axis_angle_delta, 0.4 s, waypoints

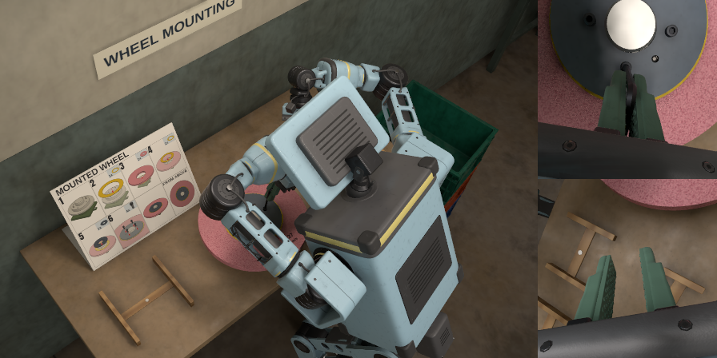R 423 -183 203, -36 41 -84, 88 46 -16, 24. L 385 19 160, 10 34 -94, 96 -29 0, 5. Base. Camera -182 931 1733, 31 -49 -81, -79 -61 6

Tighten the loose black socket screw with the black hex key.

right position: 0.0 0.0 0.0
left position: 0.0 0.1 -0.1; rotation: -0.95 0.31 0.02 3.5; gripper: 0.0
base: 0.0 0.0 0.0
